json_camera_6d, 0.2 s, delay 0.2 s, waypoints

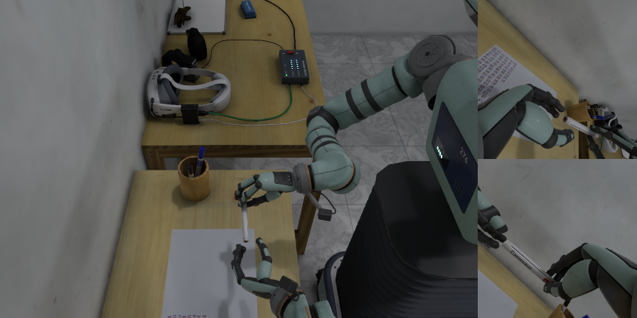R 14 91 799, -66 54 53, -75 -42 -51, 8, tips 13 28 105, 20 47 106, 5 48 105. L 22 174 735, -10 -75 65, 81 -44 -39, 30, tips 12 -18 104, 20 -60 106, 5 -60 105. Camera 843, -1 -65 -76
{"right": {"position": [0.014, 0.091, 0.799], "rotation": [0.051, 0.732, -0.679, -0.749, -0.422, -0.511], "gripper": 0.008, "thumb": [0.013, 0.028, 0.105], "index": [0.020, 0.047, 0.106], "middle": [0.005, 0.048, 0.105]}, "left": {"position": [0.022, 0.174, 0.735], "rotation": [-0.576, -0.489, -0.655, 0.812, -0.438, -0.386], "gripper": 0.030, "thumb": [0.012, -0.018, 0.104], "index": [0.020, -0.060, 0.106], "middle": [0.005, -0.060, 0.105]}}

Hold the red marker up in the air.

{"right": {"position": [0.014, 0.091, 0.799], "rotation": [0.050, 0.731, -0.680, -0.755, -0.418, -0.505], "gripper": 0.000, "thumb": [0.014, 0.039, 0.102], "index": [0.019, 0.040, 0.104], "middle": [0.005, 0.046, 0.104]}, "left": {"position": [0.015, 0.144, 0.764], "rotation": [-0.568, -0.494, -0.659, 0.815, -0.453, -0.363], "gripper": 0.030, "thumb": [0.013, -0.018, 0.104], "index": [0.020, -0.061, 0.106], "middle": [0.005, -0.061, 0.105]}}
